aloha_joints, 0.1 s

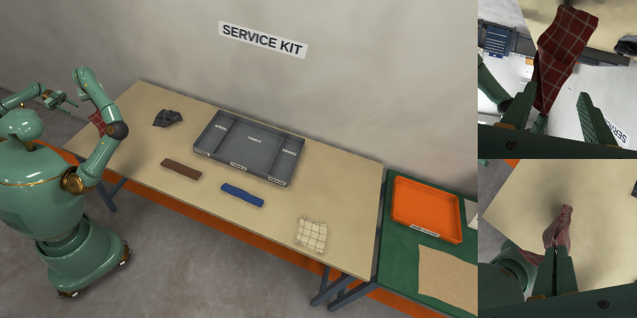R joints 157 29 -94 86 -91 119 -26, 492 -97 324, 17 19 -97, 75 -66 0, 2. L joints 96 61 -59 113 158 -64 -30, 497 116 211, 0 -95 -30, 100 0 0, 50. Torso joints 155. Base. Camera -287 -1095 1287, 60 17 -78, 35 -93 7
[1.680, 1.065, -1.031, 1.965, 2.759, -1.120, -0.516, 0.46, 2.735, 0.498, -1.641, 1.508, -1.591, 2.068, -0.445, 0.02, 0.155, 0.000, 0.000, 0.000]

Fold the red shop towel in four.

[1.660, 1.031, -0.996, 1.955, 2.736, -1.112, -0.493, 0.46, 2.747, 0.493, -1.652, 1.512, -1.612, 2.072, -0.320, 0.01, 0.155, 0.000, 0.000, 0.000]
